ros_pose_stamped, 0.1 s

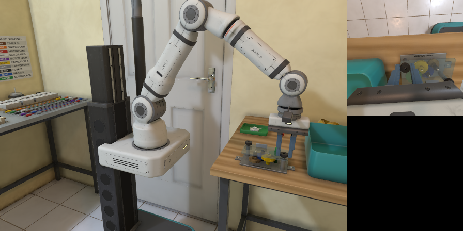R 584 -31 887, -1 0 -100, -100 -5 1, 24. Base. Camera 594 -821 1236, -44 85 -29, 89 45 -2
pose: {position: {x: 0.5839, y: -0.0309, z: 0.8866}, orientation: {x: 0.724, y: -0.689, z: -0.002, w: 0.001}}
gripper: {position: 0.0237}
base: {forward: 0.0000, left: 0.0000, turn_left: 0.000}

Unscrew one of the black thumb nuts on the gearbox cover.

pose: {position: {x: 0.5842, y: -0.0309, z: 0.8863}, orientation: {x: 0.872, y: -0.490, z: -0.002, w: 0.002}}
gripper: {position: 0.0000}
base: {forward: -0.0001, left: 0.0000, turn_left: -0.001}
